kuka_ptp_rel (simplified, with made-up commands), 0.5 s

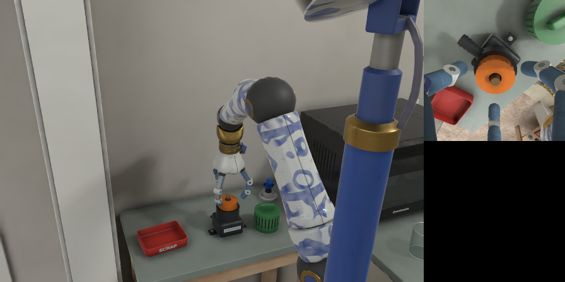R joints -6 25 -29 100 14 57 160, 504 -130 989, 2 0 -100, -99 14 -2, 77, tips 0 -47 146, 40 23 146, -40 23 147. Torso joints 528. Base. Camera -265 539 1622, 72 -56 -41, -62 -79 0

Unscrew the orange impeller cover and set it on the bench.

PTP_REL {A1 0.29, A2 2.30, A3 0.47, A4 0.21, A5 0.68, A6 -1.33, A7 -0.40}
GRIP(60.1)
SET_thumb({thumb_x 0.0, thumb_y 8.2, thumb_z 0.0})
SET_index({index_x -5.3, index_y -2.7, index_z 0.1})
SET_middle({middle_x 5.4, middle_y -3.8, middle_z 0.1})
